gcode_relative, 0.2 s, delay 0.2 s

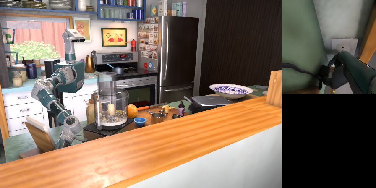R 293 -852 34, -58 -43 -69, 60 -80 -1, 22, tips 15 21 124, 15 71 125, 6 45 62, -10 43 56, -22 42 51. Base. Camera 753 -1623 612, -10 96 -27, 99 10 1

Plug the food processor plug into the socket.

G91 G1 X0.0 Y0.0 Z0.0 A0.0 B0.0 C0.0 S6.8
